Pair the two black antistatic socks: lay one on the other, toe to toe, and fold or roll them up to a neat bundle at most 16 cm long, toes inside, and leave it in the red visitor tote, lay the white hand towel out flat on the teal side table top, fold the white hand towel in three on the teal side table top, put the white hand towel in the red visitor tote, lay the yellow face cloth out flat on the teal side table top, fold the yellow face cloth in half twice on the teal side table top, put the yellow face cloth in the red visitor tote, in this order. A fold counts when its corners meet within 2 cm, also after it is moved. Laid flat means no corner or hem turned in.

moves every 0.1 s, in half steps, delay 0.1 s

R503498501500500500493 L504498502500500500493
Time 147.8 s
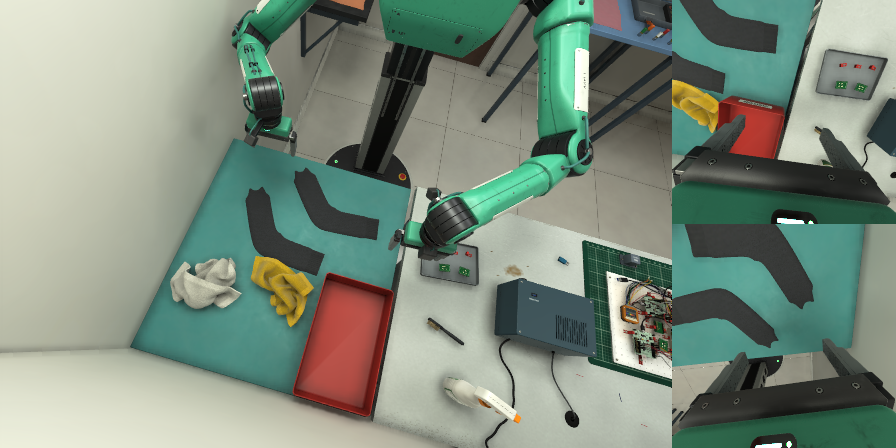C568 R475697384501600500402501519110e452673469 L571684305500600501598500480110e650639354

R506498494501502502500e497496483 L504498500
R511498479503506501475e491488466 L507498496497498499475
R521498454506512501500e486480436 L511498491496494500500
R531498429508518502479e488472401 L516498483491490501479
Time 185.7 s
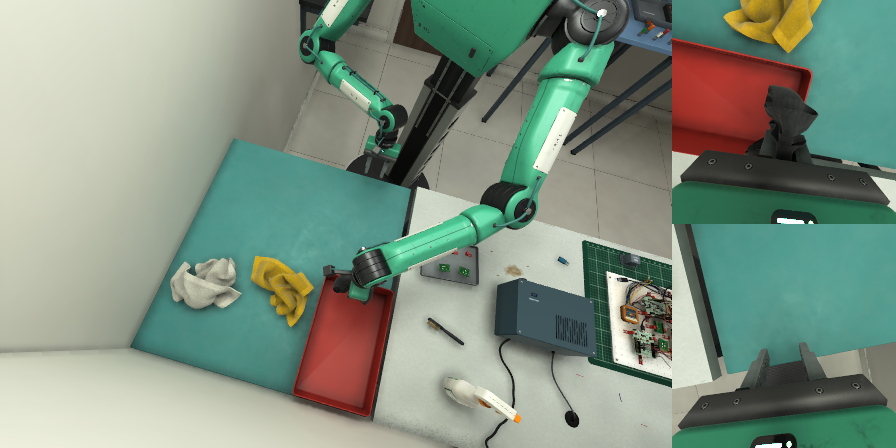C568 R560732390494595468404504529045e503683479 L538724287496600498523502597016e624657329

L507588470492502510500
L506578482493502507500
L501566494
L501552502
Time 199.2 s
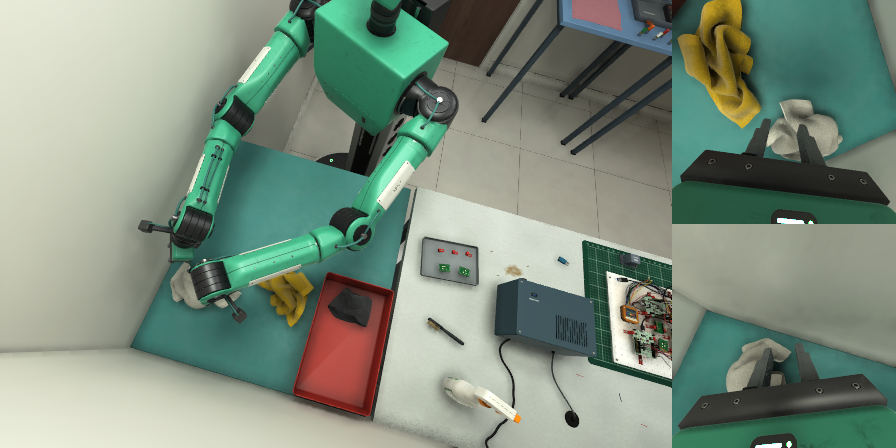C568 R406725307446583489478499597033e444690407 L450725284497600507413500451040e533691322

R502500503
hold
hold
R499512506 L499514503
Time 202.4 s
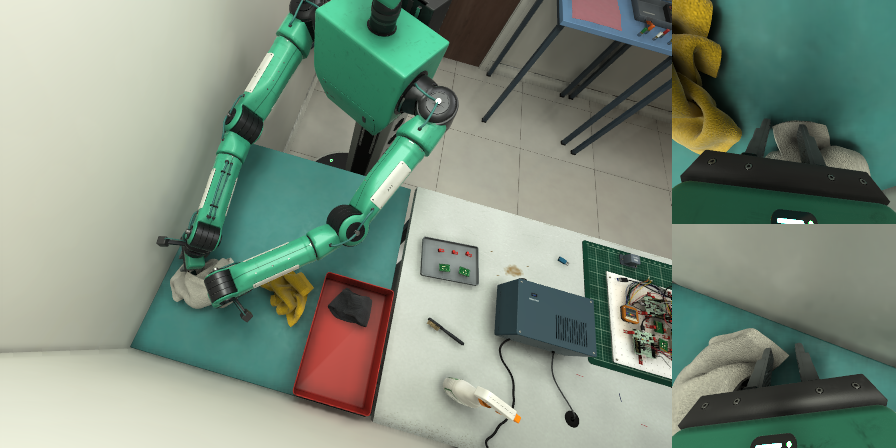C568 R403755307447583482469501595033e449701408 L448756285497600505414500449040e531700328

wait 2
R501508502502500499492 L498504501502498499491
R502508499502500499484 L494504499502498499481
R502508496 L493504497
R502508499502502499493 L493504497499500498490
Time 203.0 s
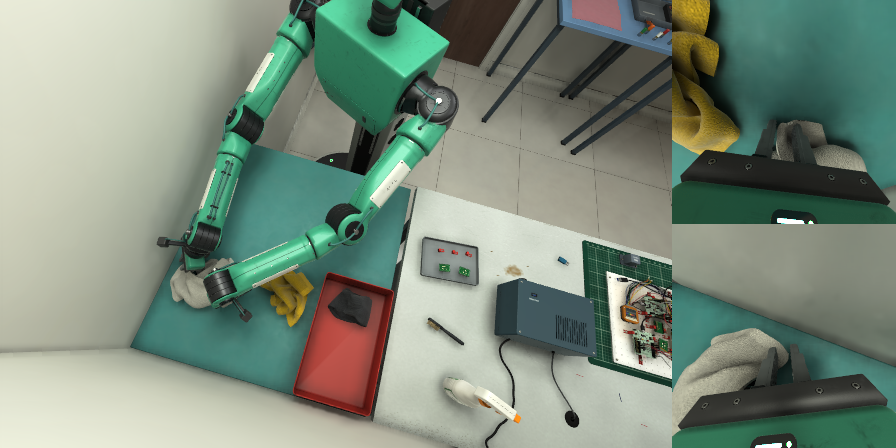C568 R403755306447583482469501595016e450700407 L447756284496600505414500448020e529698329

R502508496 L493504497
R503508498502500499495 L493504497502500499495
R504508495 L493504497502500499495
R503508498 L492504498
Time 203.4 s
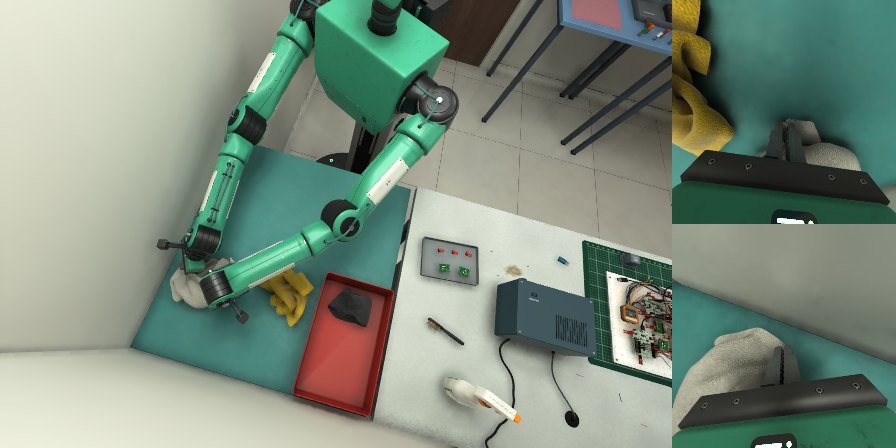C568 R403755305446583483470500595002e453697404 L445756283497600505414500448006e525694331

R503508501
hold
L504504502500500500490
hold
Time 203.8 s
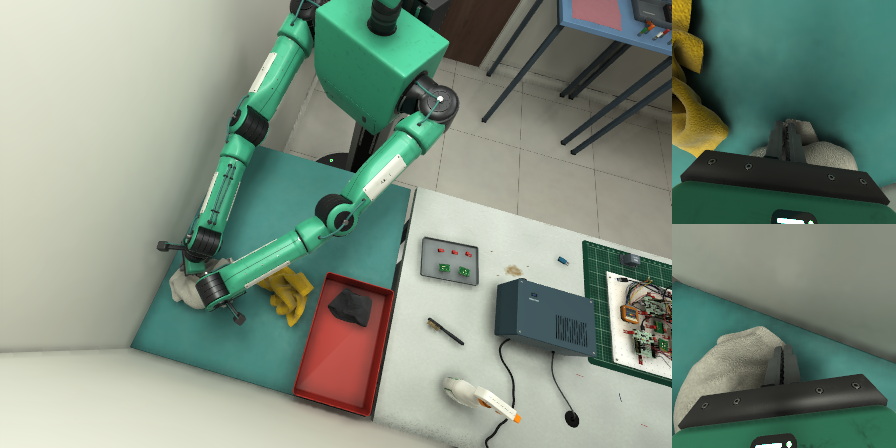C568 R403755304446583483470500595002e454696403 L444756283497600505414500448005e523692332

hold
hold
hold
R502492503 L505488504
R502470503 L505468504
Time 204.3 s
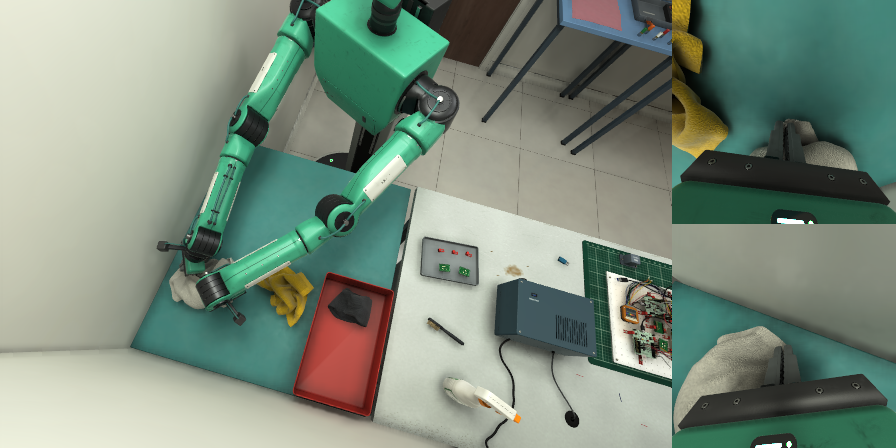C568 R403755304446583483470500595002e454696403 L444755283497600505414500449004e523692332

R500434504 L502432503
R503402508500502500500 L503400505501500502500
R504386507e476456496 L503384508502500503500e505470485
R503384505502504499500 L503384505503498505500
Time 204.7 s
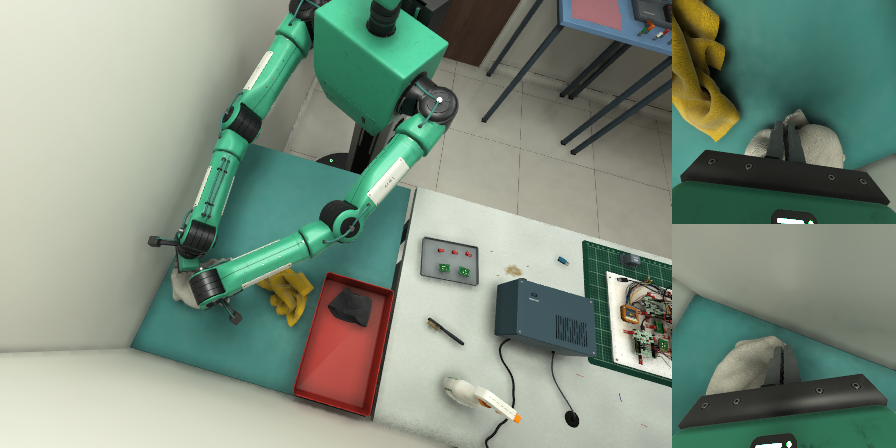C568 R404740304447583483470500595002e449695405 L444740282496600505414500449004e526691328

R500382504503504501500 L502384503507498507500
R502382503503506501500 L502382503507498507500
R502382503503506501500 L502382503505498508500
R502382503503506501500 L500382504505498508500
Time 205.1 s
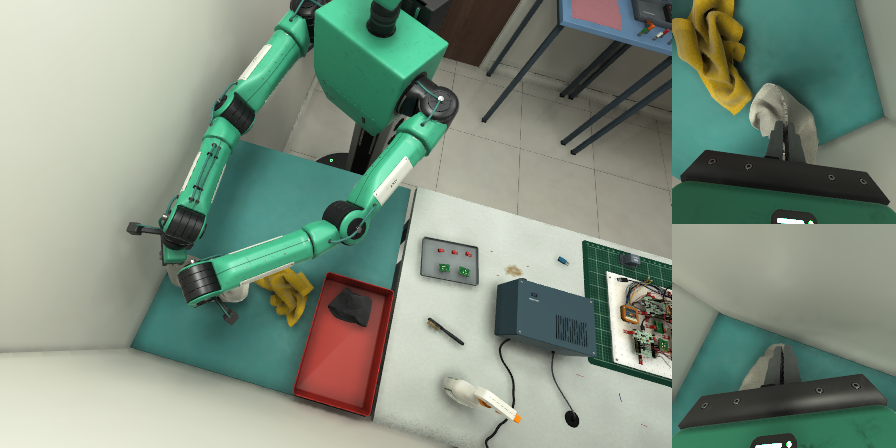C568 R404715303446583487474498596002e445684404 L444715283491599509415497447004e528683324

R503384505500506500500 L501384502504500510500
R504384507497508499500 L502384499498502508500
R508386509491510496500 L503386489488510507500
R513386513486512492500 L502384480478518507500e486428508
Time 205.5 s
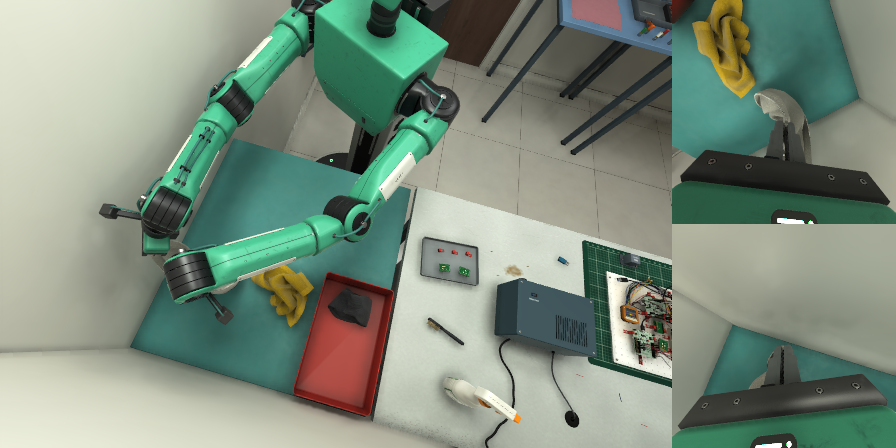C568 R404690304446583489479499598002e447669400 L444690282485598509415492448004e528671322

R513388518482516490500e496438505 L500384474467524504500
R516388518479518489500 L499386472461528501500
R516386518476520489500 L502384468458528500500
R517388516475520487500 L502386466458528500500
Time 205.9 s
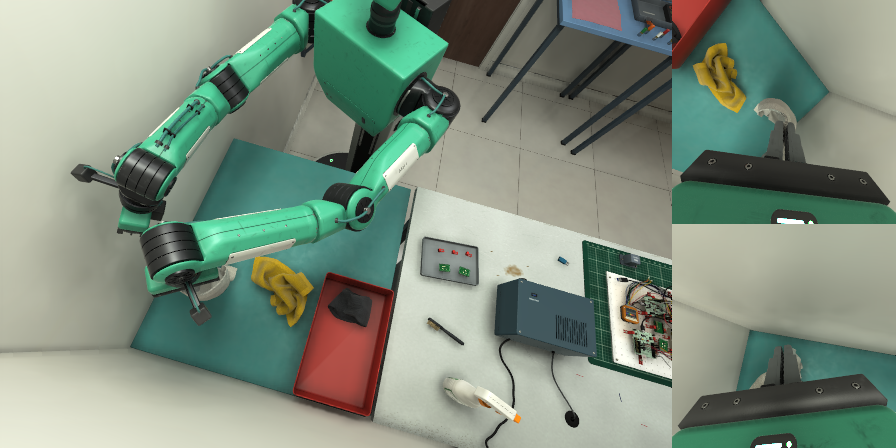C568 R407666306450585483491514599002e446657401 L444666275482598489407480468004e527655323

R518392514478518488500 L503388467460528497500
R517402516481516488500 L501398471462524495500
R511424514485514491500 L500420481470518497500
R508450509491508494500 L500448488482512497500
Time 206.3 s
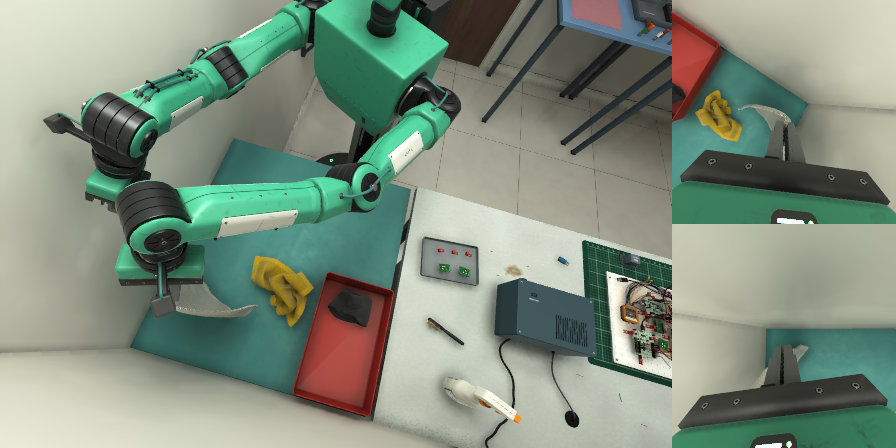C568 R410642309456586475507531595002e448642402 L444642267480591464403476494004e527637327

R505478504496504498500 L501476494492506498500
hold
hold
hold
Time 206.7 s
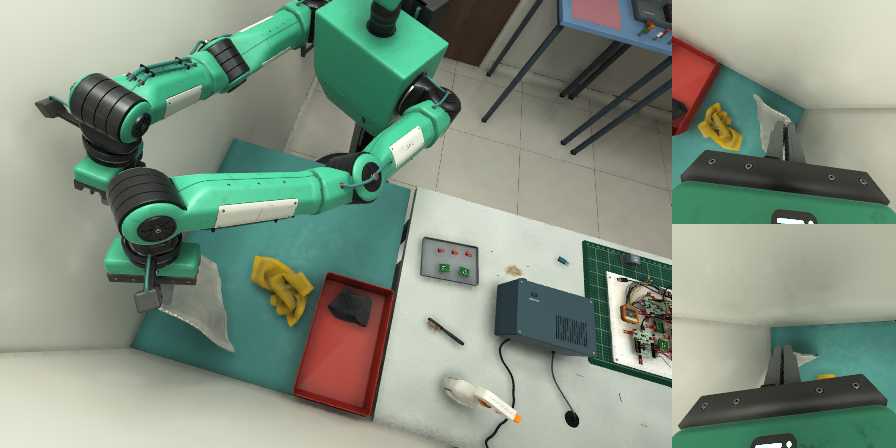C568 R411640309457587475509532594002e449639402 L443639266480590461403477498004e526634328

hold
L504498507498502501500
R503498508
R503500508
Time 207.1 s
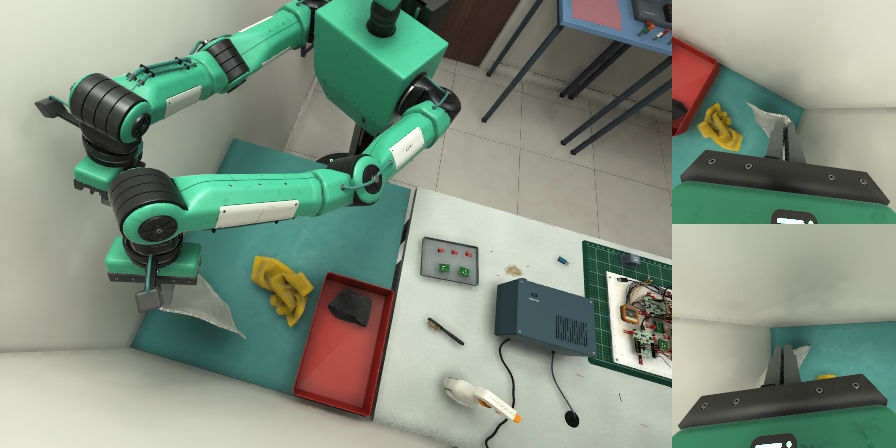C568 R411640309456586475509532594002e449640402 L444639266479590461403476498004e527636327

hold
hold
R501498506
hold
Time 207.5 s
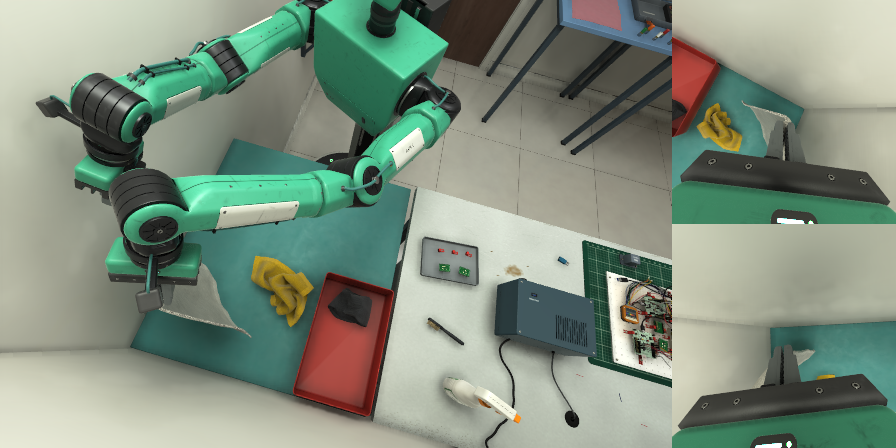C568 R411640309456586475509532594002e448640402 L444639266479590461403476498004e527636327

hold
hold
hold
B499500498
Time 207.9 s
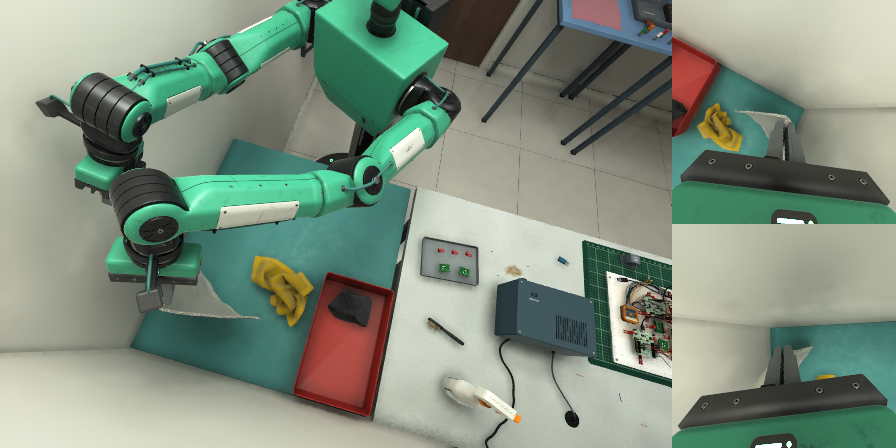C568 R411640309456586475509532594002e448640402 L444639266479590461403476498004e527635327

B490503490
B476509476
B462515461
L512486516 B454518453
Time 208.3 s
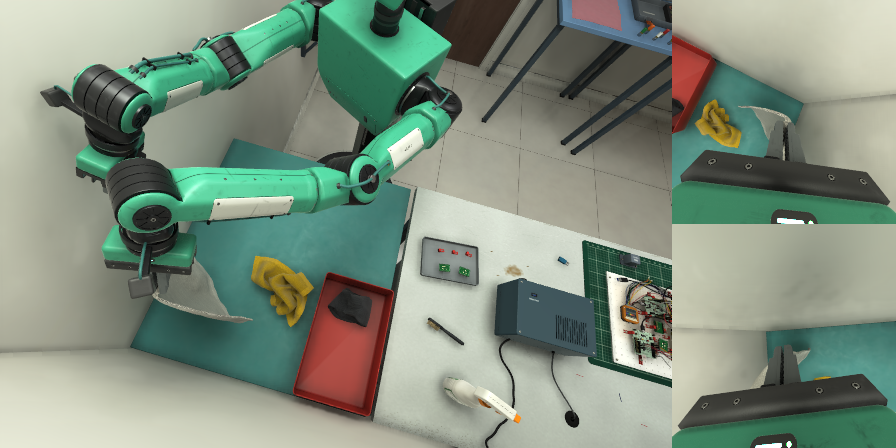C568 R409641323455587478516532594002e453641414 L439640277477590463403477505004e527636333

B453518452
B459516457
B470512468
B485506484
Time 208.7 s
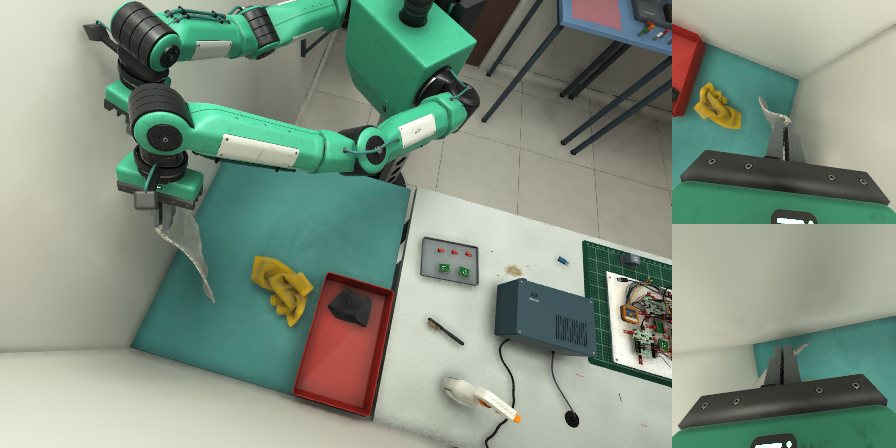C568 R413639350452586483526533591002e464640431 L437638301472589465404476516004e528635344

B492504490
B487509483
B476518469
R516486514498500501500 B465526457
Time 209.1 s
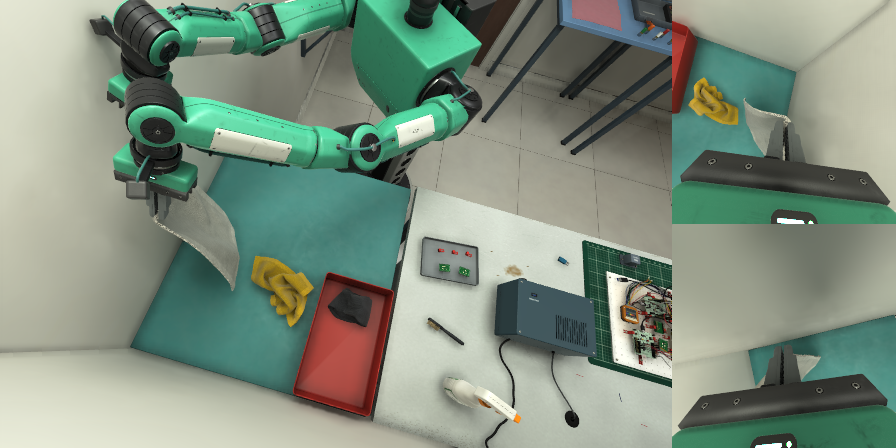C568 R410642357452587486531531590002e470640438 L432641307471590467405477521004e529635348

R521484511 B456532448
B451536442
B451537439
B454535441
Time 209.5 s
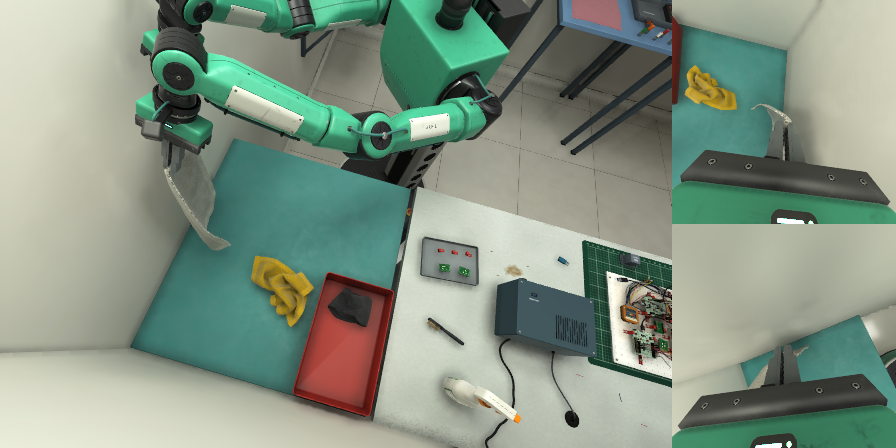C568 R422639386450586493545533583002e488641455 L435638333465589472410476536004e534636355

B458532446
B464526455
L504498502 B474519468
B485510482
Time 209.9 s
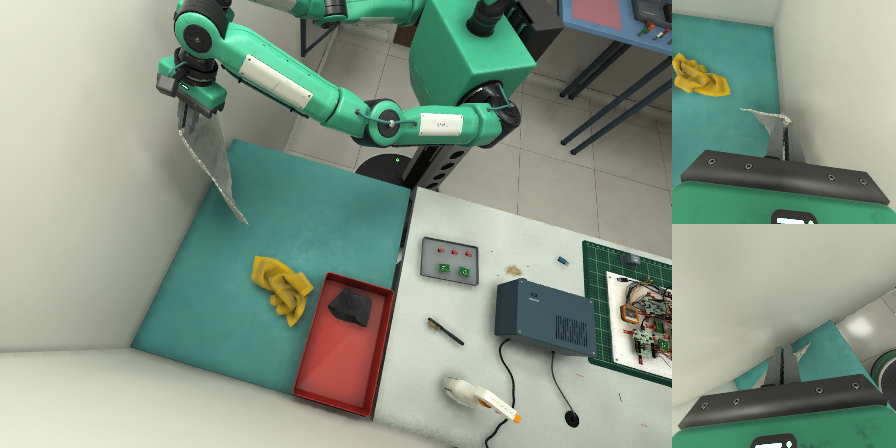C568 R433639410450586501557532575002e513640470 L438638357461589478416476550004e540635365

hold
hold
hold
hold
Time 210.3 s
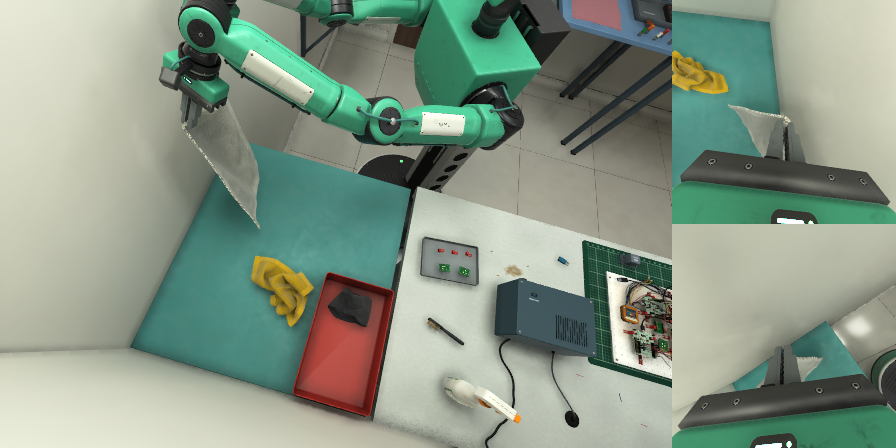C568 R432641412450587502558532575002e515640471 L436640358462590478417477551004e540635366

hold
hold
hold
hold
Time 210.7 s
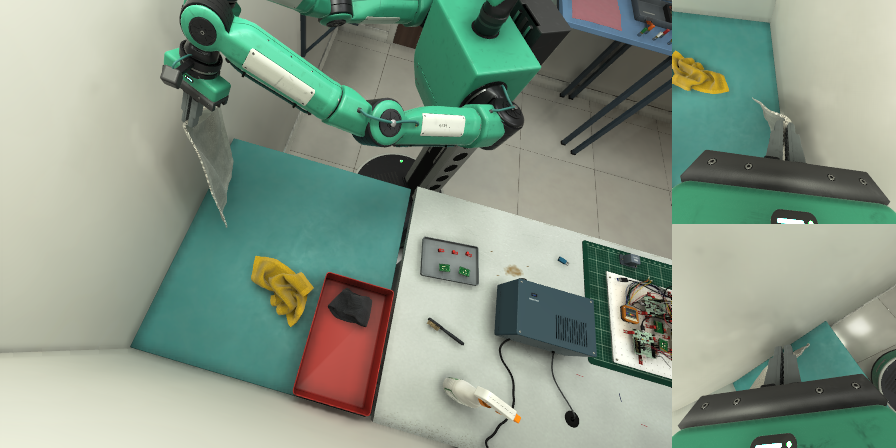C568 R433640412450586502558532575002e514640471 L438639358461590478417476551004e540635365

hold
hold
R514498503493504504500 L499506494494506501500
R522502501485508507500 L488516484486512504500
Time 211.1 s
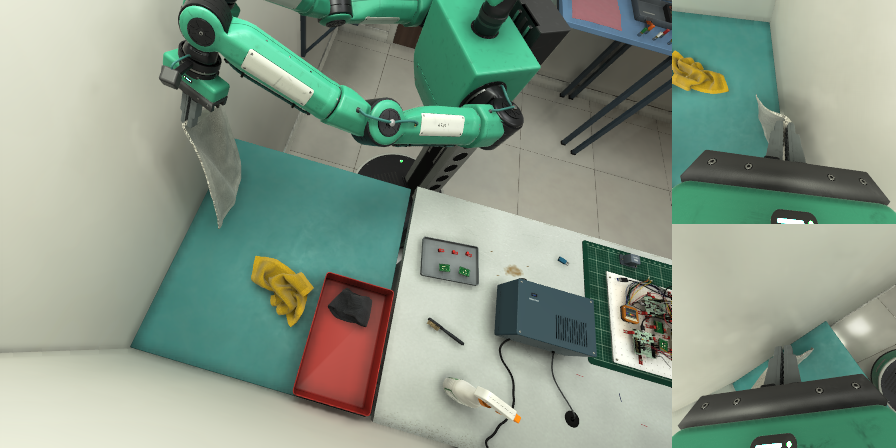C568 R433640412450586501558533574002e514640471 L437639358461589478417477551004e540635365

R528508499474514511500 L472532475476520508500
R537508498466518514500 L462540469469526510500
R535506499470516512500 L468534471473524510500
R526502500478512507500 L480520479481516507500
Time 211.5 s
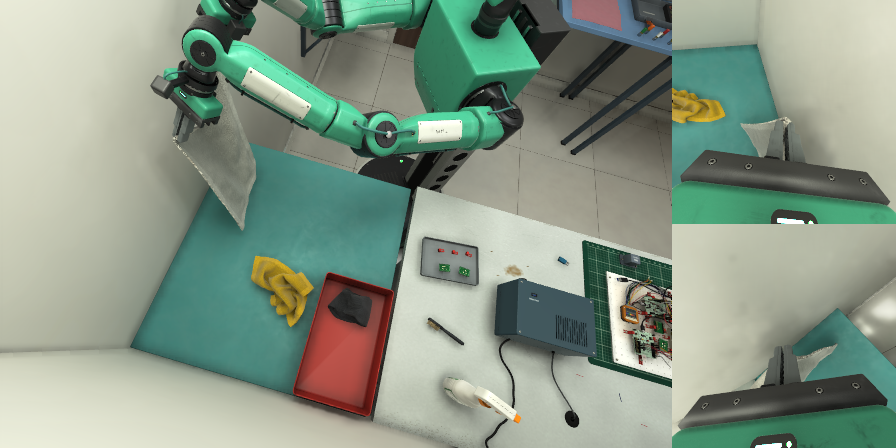C568 R440641411442581490561552560002e509655477 L430646352453582469427483567004e540642361

R515498502488506503500 L494506490490508504500
hold
hold
hold
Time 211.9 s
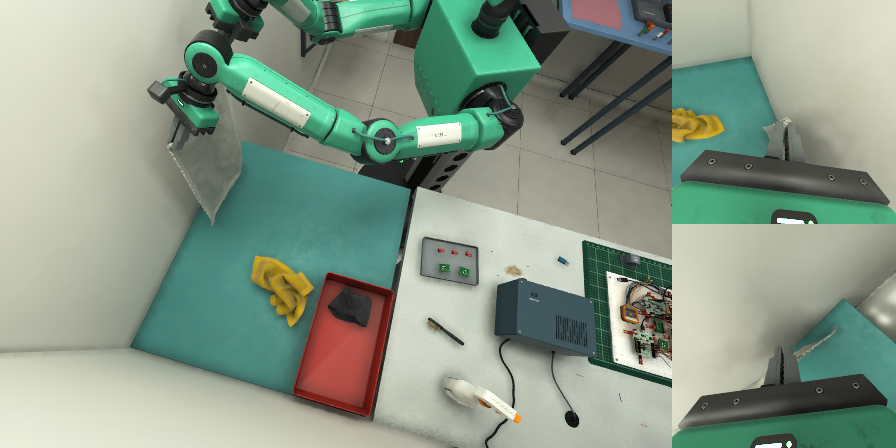C568 R442642411440579487562557553002e508661479 L428648350449579467431486571004e540645359

hold
hold
R503498501 L507498503
R502498499
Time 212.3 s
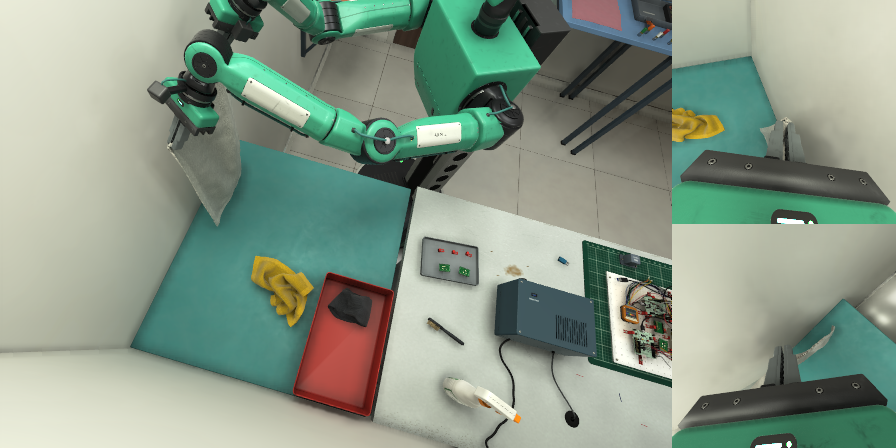C568 R442642411440579487563557553002e508661479 L428648350449579467431485571004e540645359

hold
hold
hold
hold
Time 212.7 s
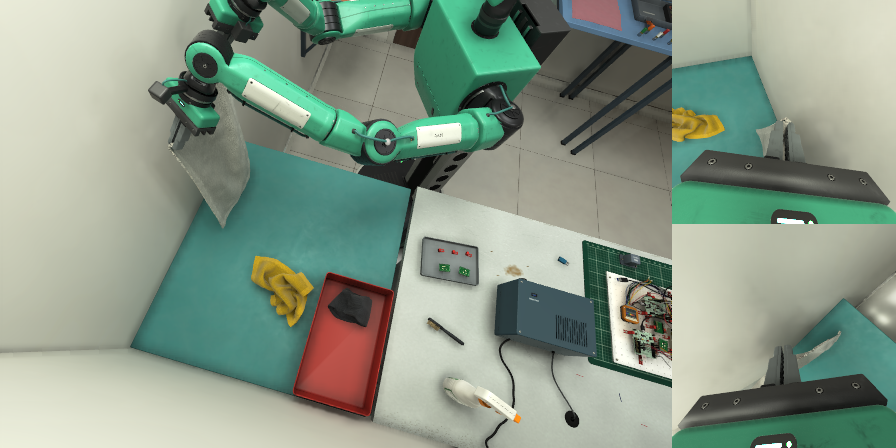C568 R442642411440579487563557553002e508661479 L428648350449580467431485571004e540645359

hold
hold
hold
hold
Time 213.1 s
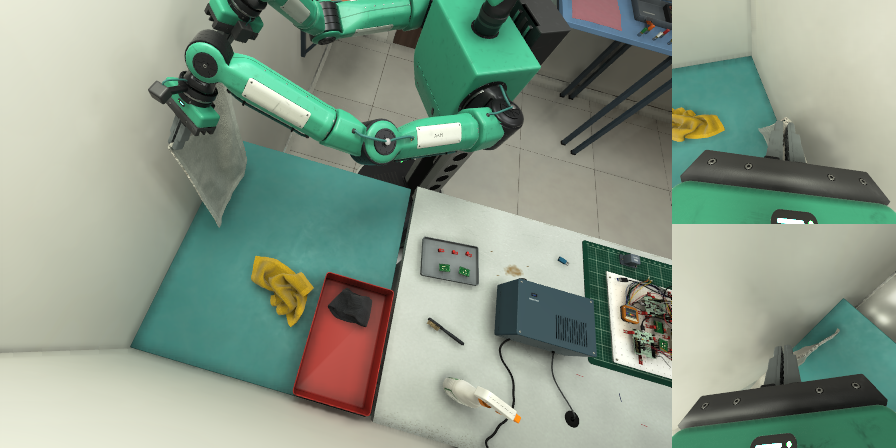C568 R442642411440579487563557553002e508661479 L428648350449579467431485571004e540645359

hold
hold
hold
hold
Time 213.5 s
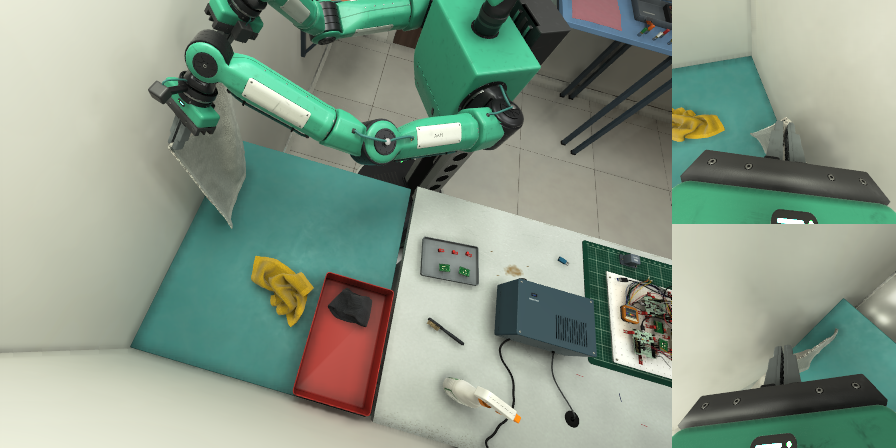C568 R442642411440579487563557553002e508661479 L428648350449579467431485571004e540645359

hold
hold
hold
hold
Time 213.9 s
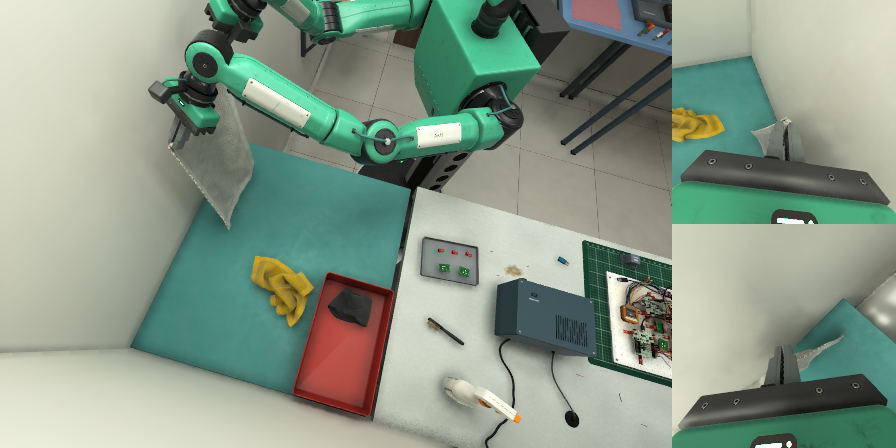C568 R442642411440579487563557553002e508661479 L428648350449579467431485571004e540645359

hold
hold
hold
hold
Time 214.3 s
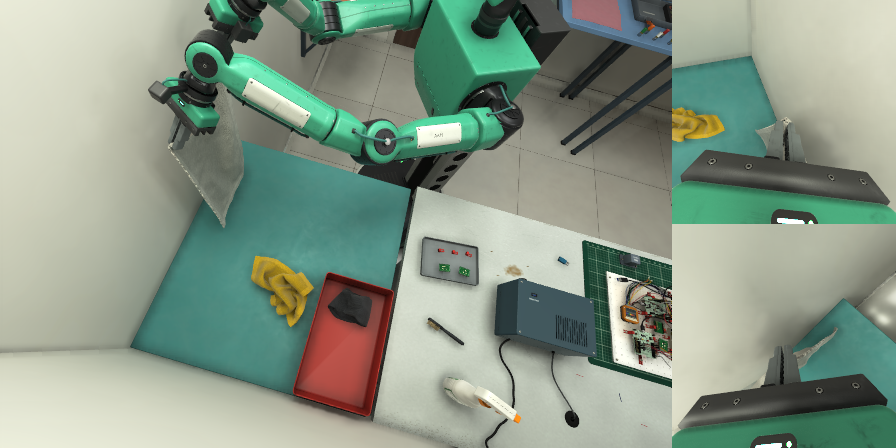C568 R442642411440579487563557553002e508661479 L428648350449579467431485571004e540645359

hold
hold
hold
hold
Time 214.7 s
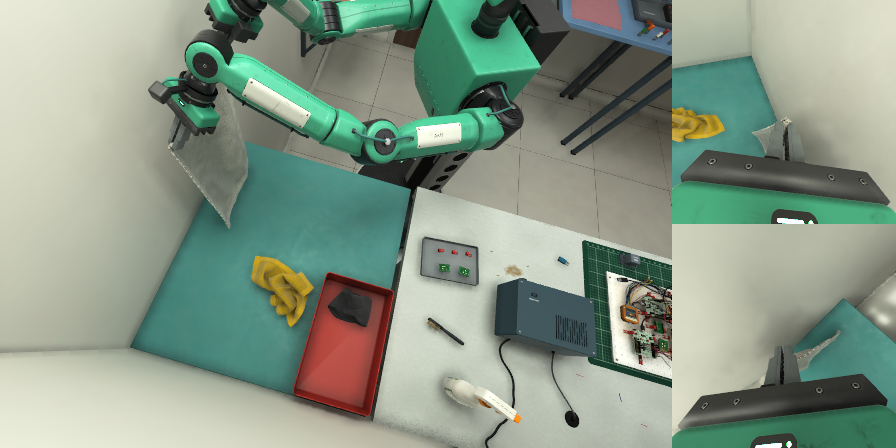C568 R442642411440579487563557553002e508661479 L428648350449579467431485571004e540645359

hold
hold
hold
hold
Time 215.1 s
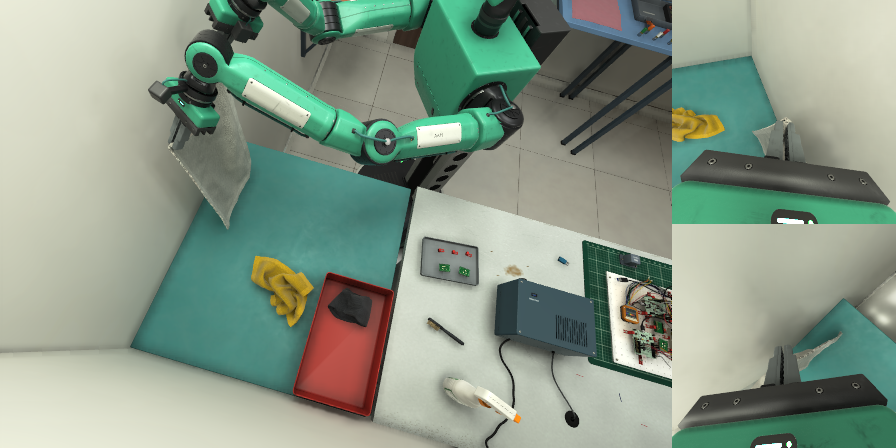C568 R442642411440579487563557553002e508661479 L428648350449579467431485571004e540645359

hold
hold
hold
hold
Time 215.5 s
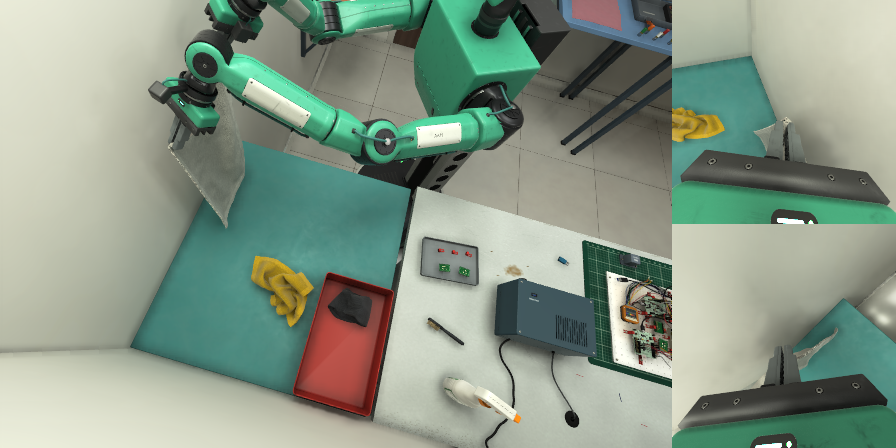C568 R442642411440579487563557553002e508661479 L428648350449579467431485571004e540645359

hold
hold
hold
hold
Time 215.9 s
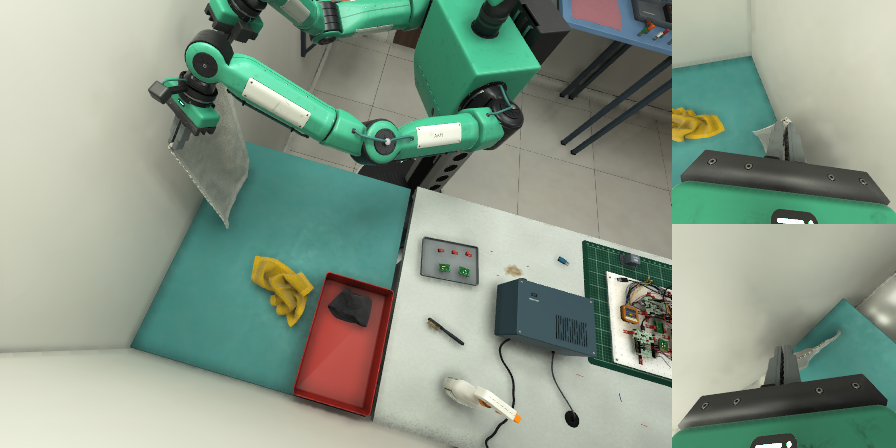C568 R442642411440579487563557553002e508661479 L428648350449579467431485571004e540645359

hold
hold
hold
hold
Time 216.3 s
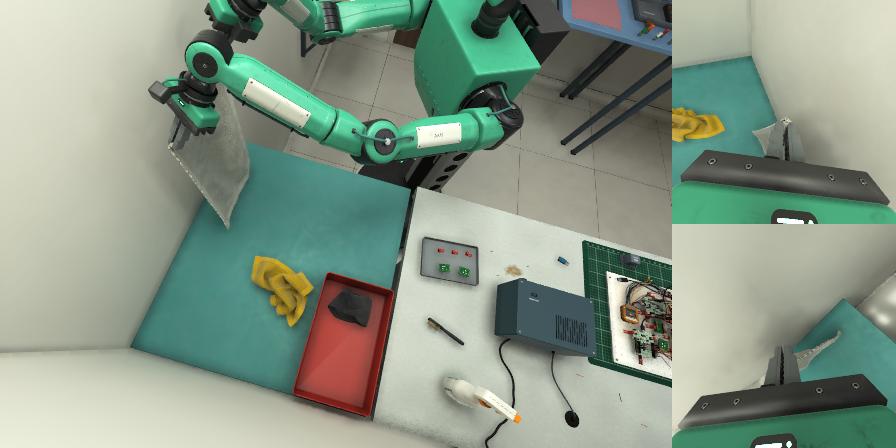C568 R442642411440579487563557553002e508661479 L428648350449579467431485571004e540645359

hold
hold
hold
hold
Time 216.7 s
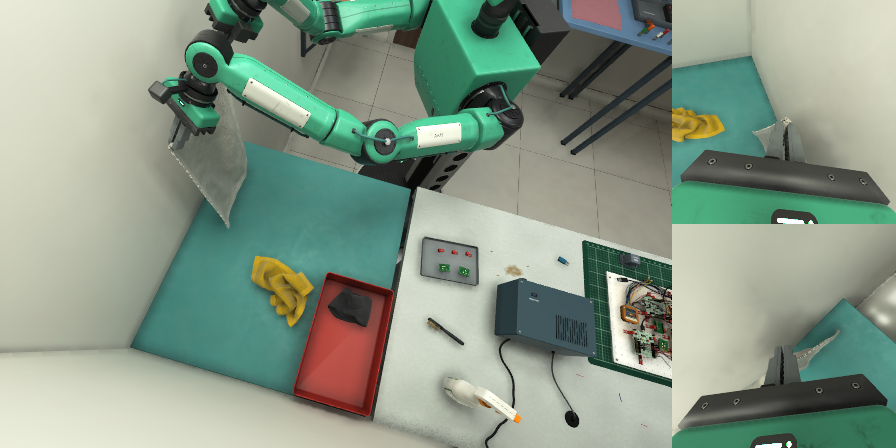C568 R442642411440579487563557553002e508661479 L428648350449579467431485571004e540645359

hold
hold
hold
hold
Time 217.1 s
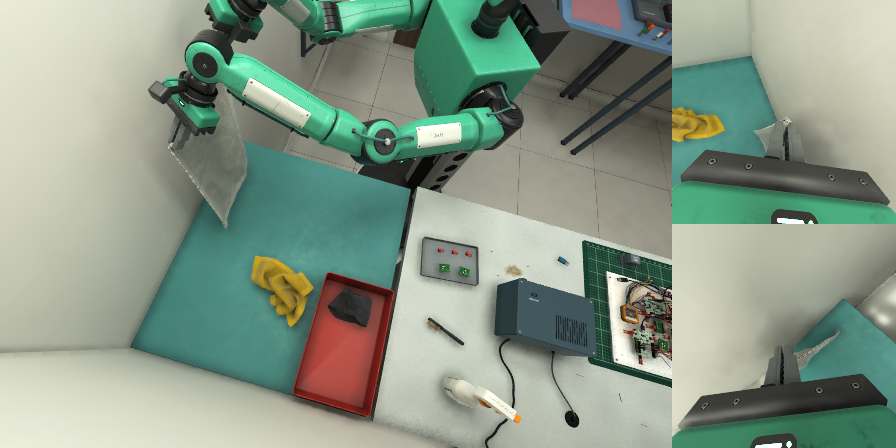C568 R442642411440579487563557553002e508661479 L428648350449579467431485571004e540645359

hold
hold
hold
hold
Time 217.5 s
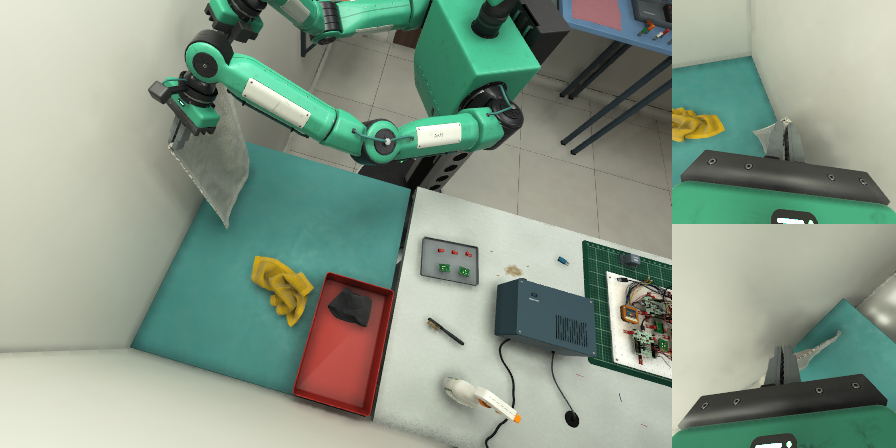C568 R442642411440579487563557553002e508661479 L428648350449579467431485571004e540645359

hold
R519506500502502499500 L521506499499502498500
R540518496502504496500 L540518496
R569534490505506492500 L568534488501504494500
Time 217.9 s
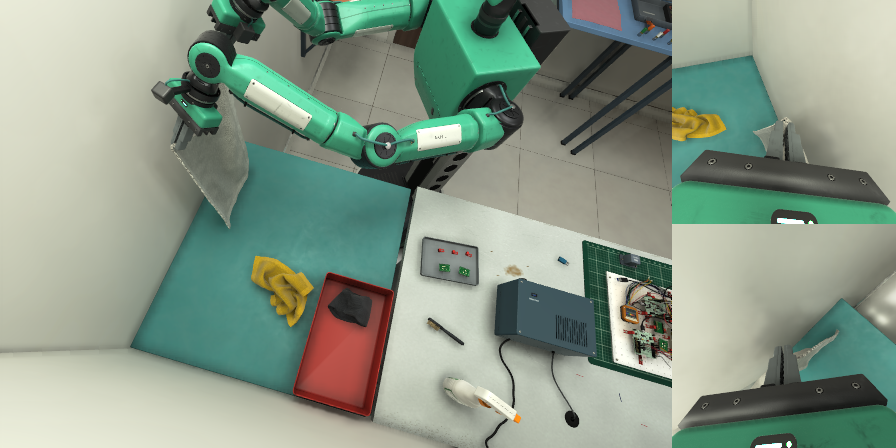C568 R444643411440579488563556553002e508661478 L431649350449580467431486572004e541646357

R592546485507508489500 L594546484502506492500
R604556482508510486500e486490537 L606558481503508489500
R609568482508512486500 L607566483503508489500
R598580495510514482500e478438563 L601574489504508488500e562552419
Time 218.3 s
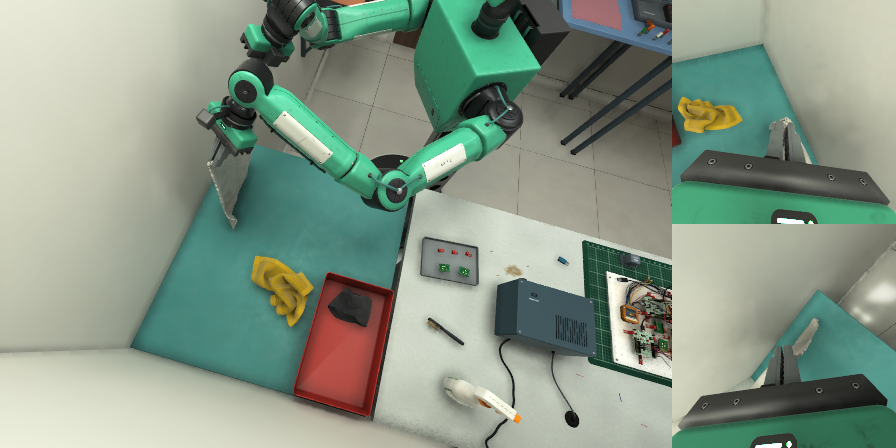C568 R466656406446584497572547551002e506662484 L452662345453583470434489575004e553664333

R595590493509512480500e491462531 L595582490505506485500
R588592490508512479500e498488508 L590586486505508485500
R582594489508512479500e502508492 L586590487506508487500
R578594489508512479500e503506486 L582592489506508487500
